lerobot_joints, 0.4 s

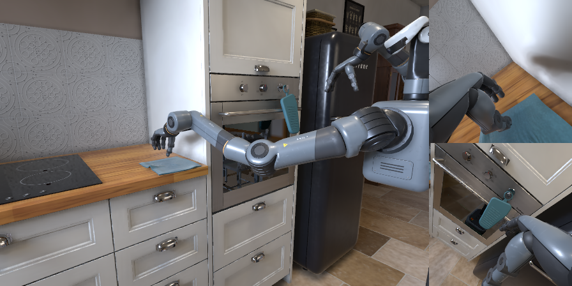R joints 119 91 -58 119 -71 101 -120, 343 -130 1216, 0 0 -100, 100 0 0, 96, tips 17 -13 122, 29 106 123, 6 107 125, -18 107 121. L joints 49 48 -8 59 49 -52 -2, 785 492 965, 37 -1 -93, -93 -4 -37, 42, tips 17 -18 123, 26 -76 125, 6 -76 125, -15 -76 121. Torso joints 553. Camera -194 946 1201, 79 -58 -19, -60 -80 -1
{"right_j1.pos": 119.3, "right_j2.pos": 90.5, "right_j3.pos": -58.4, "right_j4.pos": 119.1, "right_j5.pos": -71.2, "right_j6.pos": 101.0, "right_j7.pos": -120.0, "right_grip.pos": 100, "right_thumb_x.pos": 16.8, "right_thumb_y.pos": -12.7, "right_thumb_z.pos": 121.9, "right_index_x.pos": 29.1, "right_index_y.pos": 106.0, "right_index_z.pos": 123.5, "right_middle_x.pos": 5.6, "right_middle_y.pos": 107.0, "right_middle_z.pos": 124.6, "right_ring_x.pos": -18.0, "right_ring_y.pos": 106.8, "right_ring_z.pos": 121.1, "left_j1.pos": 49.4, "left_j2.pos": 48.1, "left_j3.pos": -8.0, "left_j4.pos": 58.5, "left_j5.pos": 48.8, "left_j6.pos": -51.8, "left_j7.pos": -1.8, "left_grip.pos": 44, "left_thumb_x.pos": 16.8, "left_thumb_y.pos": -17.6, "left_thumb_z.pos": 123.3, "left_index_x.pos": 26.2, "left_index_y.pos": -76.1, "left_index_z.pos": 124.8, "left_middle_x.pos": 5.6, "left_middle_y.pos": -76.0, "left_middle_z.pos": 124.6, "left_ring_x.pos": -15.2, "left_ring_y.pos": -76.3, "left_ring_z.pos": 120.7, "t1.pos": 553.1}

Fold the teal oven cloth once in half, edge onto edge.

{"right_j1.pos": 119.3, "right_j2.pos": 90.5, "right_j3.pos": -58.4, "right_j4.pos": 119.1, "right_j5.pos": -71.2, "right_j6.pos": 101.0, "right_j7.pos": -120.0, "right_grip.pos": 100, "right_thumb_x.pos": 16.8, "right_thumb_y.pos": -12.7, "right_thumb_z.pos": 121.9, "right_index_x.pos": 29.1, "right_index_y.pos": 105.9, "right_index_z.pos": 123.5, "right_middle_x.pos": 5.6, "right_middle_y.pos": 107.0, "right_middle_z.pos": 124.6, "right_ring_x.pos": -18.0, "right_ring_y.pos": 106.8, "right_ring_z.pos": 121.1, "left_j1.pos": 50.3, "left_j2.pos": 45.6, "left_j3.pos": -7.3, "left_j4.pos": 54.1, "left_j5.pos": 48.9, "left_j6.pos": -41.7, "left_j7.pos": -5.2, "left_grip.pos": 44, "left_thumb_x.pos": 16.6, "left_thumb_y.pos": -17.5, "left_thumb_z.pos": 123.3, "left_index_x.pos": 26.3, "left_index_y.pos": -75.4, "left_index_z.pos": 124.8, "left_middle_x.pos": 5.6, "left_middle_y.pos": -75.8, "left_middle_z.pos": 124.6, "left_ring_x.pos": -15.4, "left_ring_y.pos": -76.3, "left_ring_z.pos": 120.7, "t1.pos": 553.1}
